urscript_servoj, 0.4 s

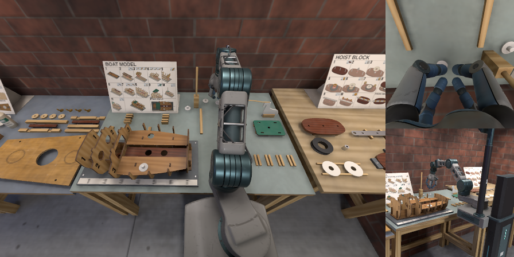R joints -17 20 43 64 -1 63 -44, 753 20 68, 17 0 -99, 73 67 12, 22, tips 0 -20 157, 20 0 158, 0 20 157, -20 0 157. Torso joints 579. Base. Head 0 52. Camera 16 163 665, 62 0 -78, 0 -100 0
servoj([-0.2963, 0.3558, 0.7590, 1.1139, -0.0175, 1.0993, -0.7756])
rq_move(221)
set_thumb([0.000, -0.020, 0.157])
set_index([0.020, 0.000, 0.158])
set_middle([0.000, 0.020, 0.157])
set_ring([-0.020, 0.000, 0.157])
set_torso([0.579])
set_base([0.000, 0.000, 0.0000])
set_head([0.0006, 0.8991])

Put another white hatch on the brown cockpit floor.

servoj([-0.2317, 0.3221, 0.8497, 0.9962, -0.0331, 1.1006, -0.8362])
